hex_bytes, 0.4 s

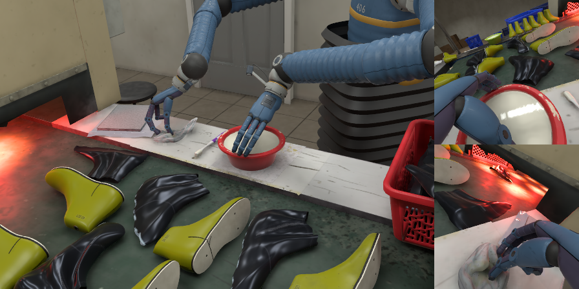R -223 675 1327, -8 95 -30, -99 -4 12, 28, tips 15 19 144, 23 61 142, 6 63 142, -9 32 70. L 37 624 1139, -39 91 9, 33 5 94, 116, tips 15 50 122, 23 -135 125, 6 -135 125, -10 -136 120. Camera 1452, -3 49 87, 100 7 0

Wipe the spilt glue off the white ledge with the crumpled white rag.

6BF7537867FE800805C618008008008008008008008008008008008008098038017FE800805000800800800800800800800800800800800800
